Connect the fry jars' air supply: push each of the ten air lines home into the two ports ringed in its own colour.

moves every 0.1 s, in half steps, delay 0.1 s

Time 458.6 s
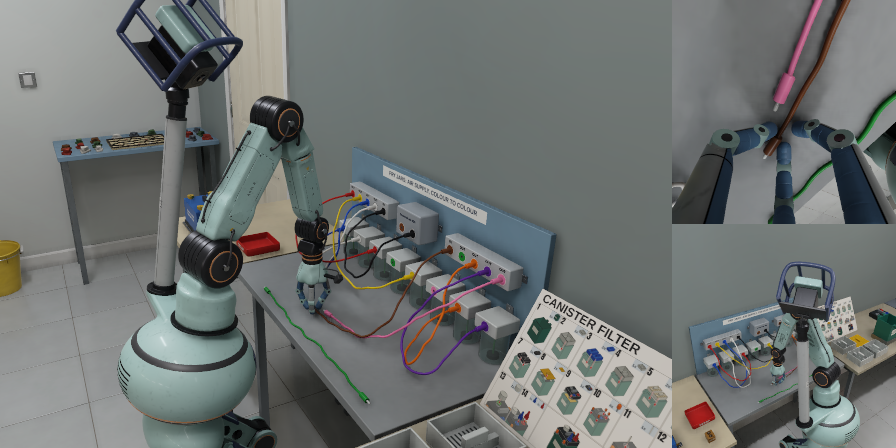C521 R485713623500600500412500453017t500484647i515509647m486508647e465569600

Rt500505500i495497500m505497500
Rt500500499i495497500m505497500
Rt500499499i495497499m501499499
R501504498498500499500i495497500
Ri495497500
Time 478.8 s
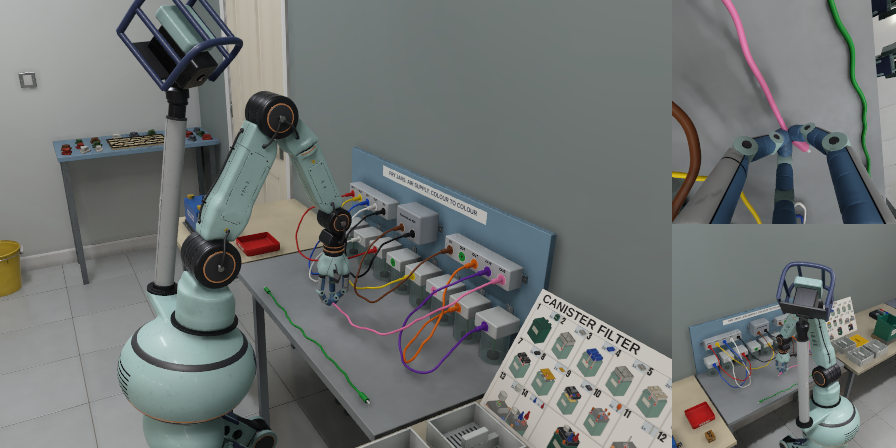C521 R500702612500600500409500541000t500499646i510508646m494505648e463564589

hold
hold
hold
hold
hold
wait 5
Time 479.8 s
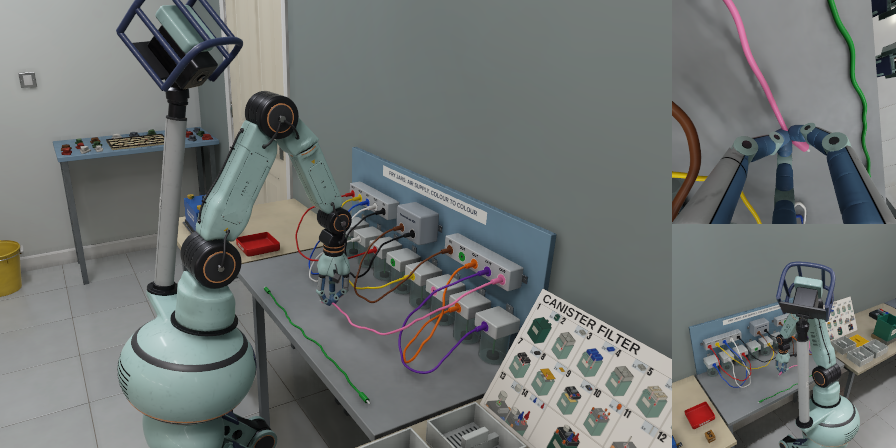C521 R500702612500600500409500541000t500500645i510508646m494505648e463564589

hold
hold
Rt500538463
hold
hold
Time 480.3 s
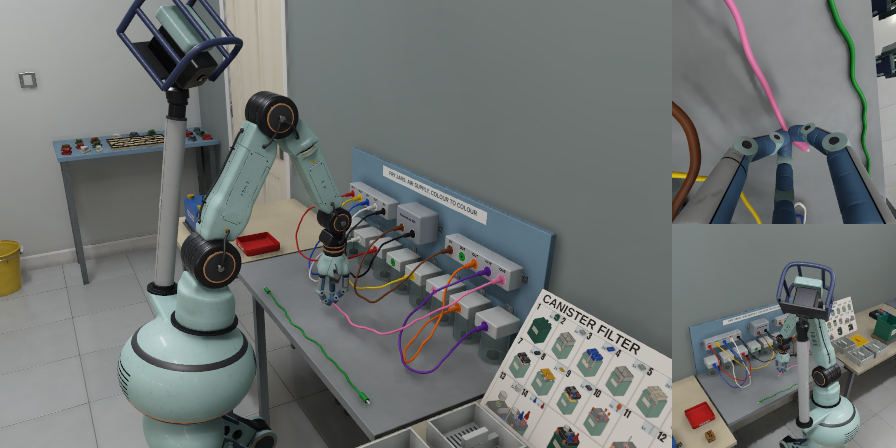C521 R500702612500600500409500541000t500500645i510508646m494504648e463564589

hold
hold
hold
hold
hold
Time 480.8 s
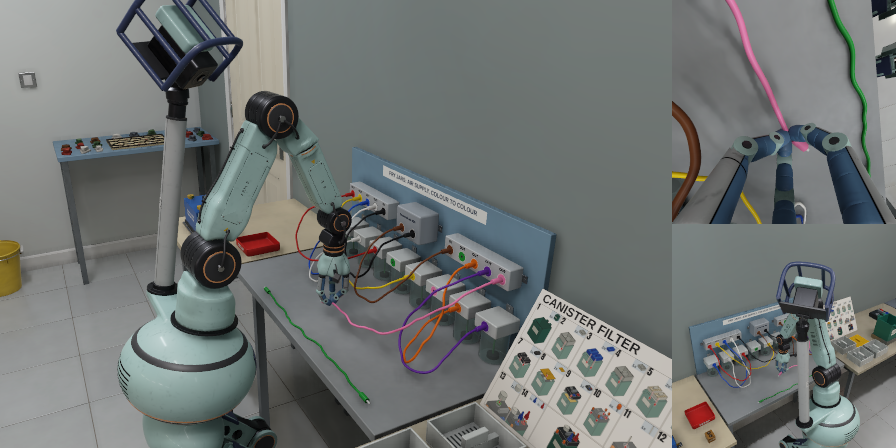C521 R500702612500600500409500541000t500500645i510508646m494504648e463564589

hold
hold
hold
hold
hold
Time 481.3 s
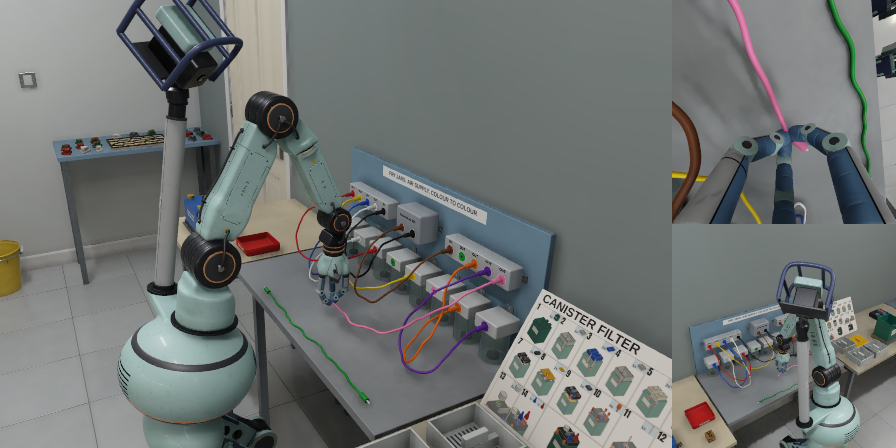C521 R500702612500600500409500541000t500500645i510509646m493504648e463564589

hold
Rt500537464
hold
hold
hold
